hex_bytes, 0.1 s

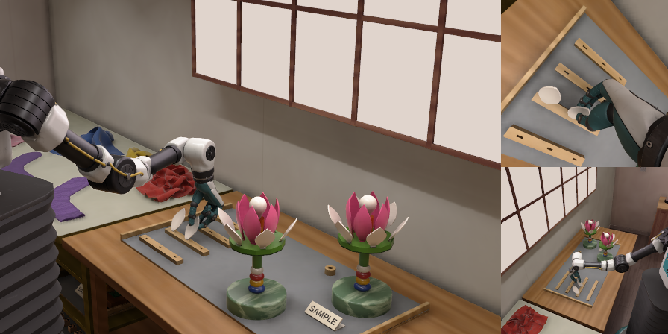R -151 850 1931, -40 86 -32, 68 51 53, 8, tips 15 33 124, 24 55 126, 6 58 125, -9 40 66, -21 39 59. Base. Camera 915, 0 33 94, 100 -1 0

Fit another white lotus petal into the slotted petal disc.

800800800800800800FFF8008008008008008008007EF800800800800800800800800800800
